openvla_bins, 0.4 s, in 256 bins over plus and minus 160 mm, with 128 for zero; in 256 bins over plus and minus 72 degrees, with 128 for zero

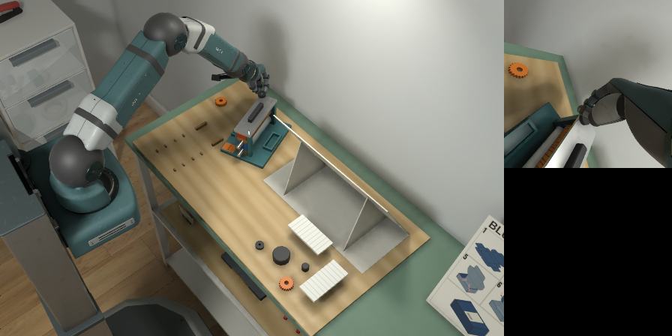R 26 -238 1881, 23 66 71, 35 -74 58, 0, tips 27 52 119, 22 58 124, 4 62 124. Base. Camera 1467, -2 -62 -78

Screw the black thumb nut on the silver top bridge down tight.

128 128 128 133 129 144 1 128 128 128 128 128 128 128 127 128 128 128 128
